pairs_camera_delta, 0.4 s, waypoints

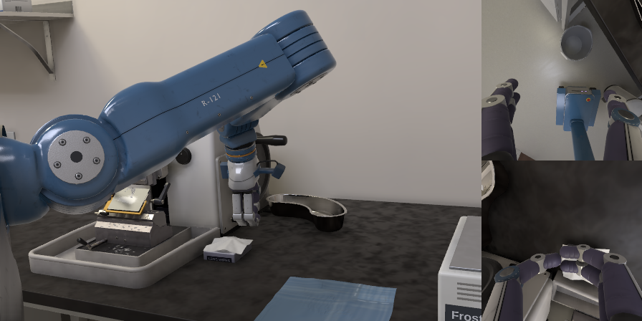R 24 122 1199, 15 89 44, -25 46 -85, 0, tips 0 -9 130, 12 6 129, -12 5 130. L -780 161 1087, 6 98 19, 95 -12 30, 126, tips 0 75 145, 12 -74 147, -12 -74 147. Camera 416, -6 -98 -19

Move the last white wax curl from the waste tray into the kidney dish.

R: position x=+102 y=-31 z=+70 rotation rx=+10.2 ry=-16.7 rz=-21.0 thumb thumb_x=+0 thumb_y=+3 thumb_z=-3 index index_x=+0 index_y=-1 index_z=+0 middle middle_x=+0 middle_y=-2 middle_z=+0 | L: position x=+0 y=+0 z=+0
